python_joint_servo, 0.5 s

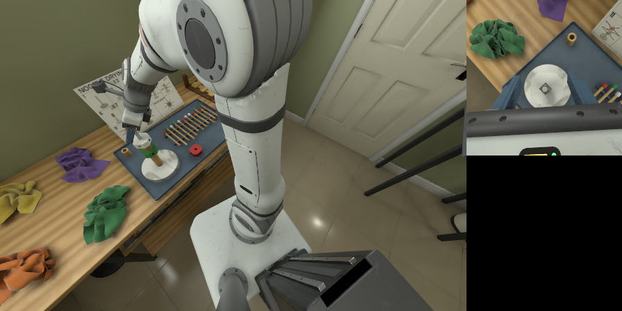R joints -20 6 117 38 42 102, 484 255 261, 17 51 -85, 95 -31 1, 69. Torso joints 505. Base. Camera -15 116 673, 48 -26 -84, -47 -88 0
arm.servo_j([-0.353, 0.110, 2.035, 0.669, 0.740, 1.788])
arm.gripper.move(0.069)
torso.move(0.505)
base.move(0.000, 0.000, 0.000)

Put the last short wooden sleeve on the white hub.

arm.servo_j([-0.424, 0.447, 1.642, 0.719, 0.902, 1.594])
